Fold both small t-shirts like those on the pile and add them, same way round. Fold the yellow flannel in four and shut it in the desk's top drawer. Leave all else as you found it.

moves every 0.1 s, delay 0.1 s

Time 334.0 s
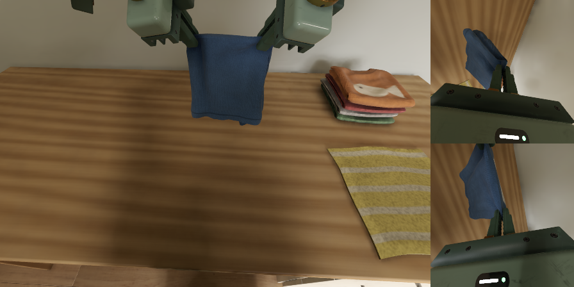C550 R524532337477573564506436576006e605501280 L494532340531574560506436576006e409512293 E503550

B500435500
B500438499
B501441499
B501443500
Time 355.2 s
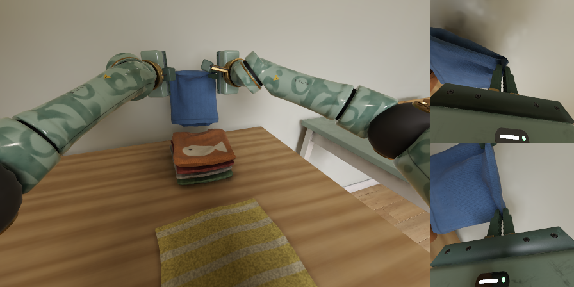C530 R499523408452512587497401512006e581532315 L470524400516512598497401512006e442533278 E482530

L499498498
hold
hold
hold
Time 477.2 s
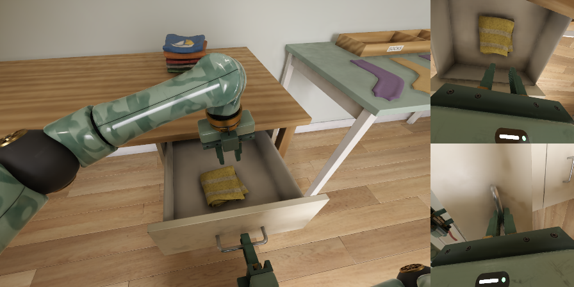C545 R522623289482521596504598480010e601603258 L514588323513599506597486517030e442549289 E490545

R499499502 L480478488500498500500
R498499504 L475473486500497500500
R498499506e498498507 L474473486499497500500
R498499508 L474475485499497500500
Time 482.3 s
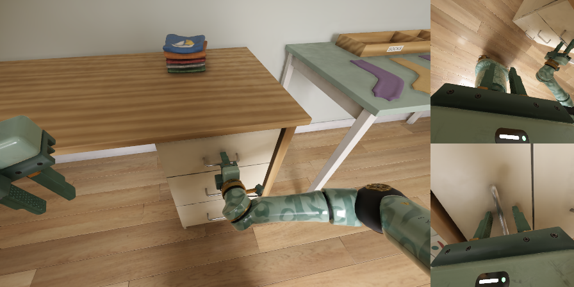C545 R510623353483521596504598479044e588586291 L444563283507599510586489550030e377528247 E490545

hold
hold
R502497491
R504496483
R505495478
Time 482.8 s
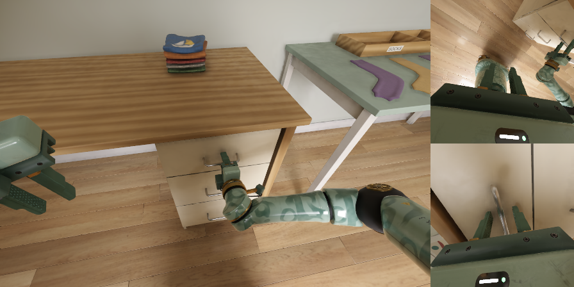C545 R511623352483521596504598479044e589586290 L444563283507599510586489550030e377528246 E490545

R505494477
R505495476e509503493
R506494476
R507493475
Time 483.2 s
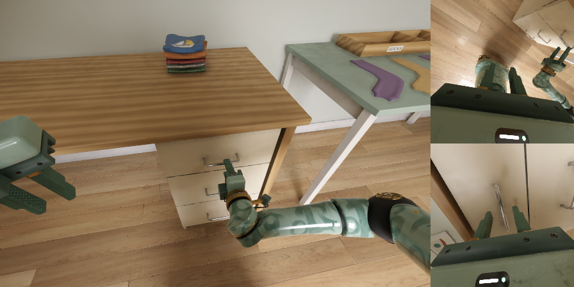C545 R513621343483521596504598479044e593588287 L444563283507599510586489550030e377528247 E490545

R508493473
R510493472
R512492471
R512491470e513502488
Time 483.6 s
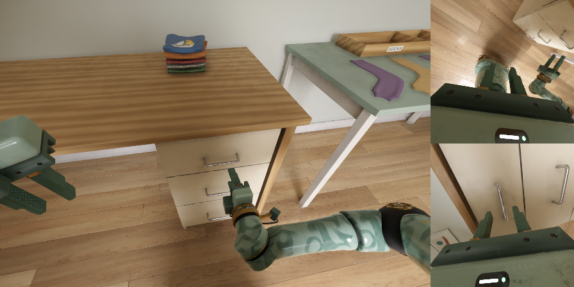C545 R516619333483521596504598479044e597591282 L444563283507599510586489550030e377528247 E490545

R513491469e513501488
R514490468e514503486
R514491469
R509494481
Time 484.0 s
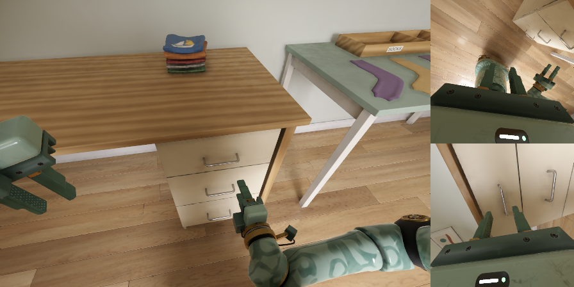C545 R523615318483521596504598479044e603592276 L444563283507599510586488550030e377528247 E490545

hold
R500499499
hold
hold
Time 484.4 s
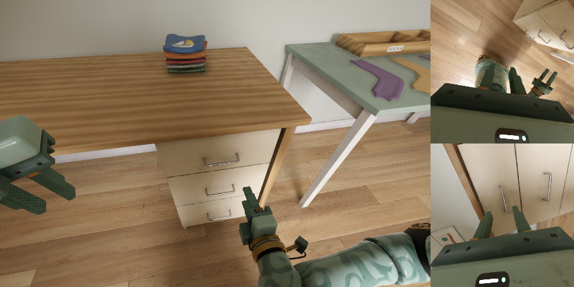C545 R525613313483521596504598479044e605592273 L444563283507599510586489550030e377528247 E490545

hold
R500500500
hold
hold
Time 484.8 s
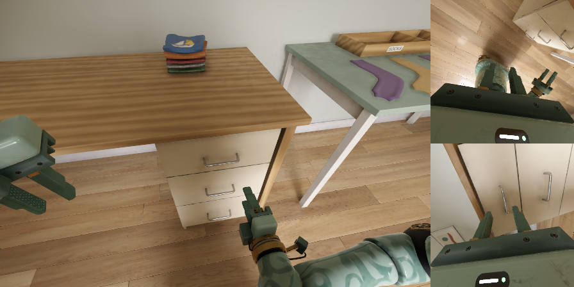C545 R525613313483521596504598479044e605592273 L444563283507599510586489550030e377528247 E490545

hold
hold
hold
hold
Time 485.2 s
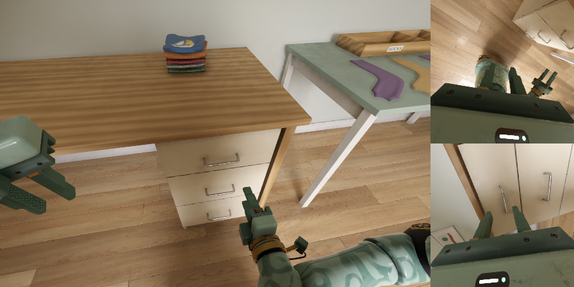C545 R525613313483521596504598479044e605592273 L444563283507599510586489550030e377528247 E490545

done
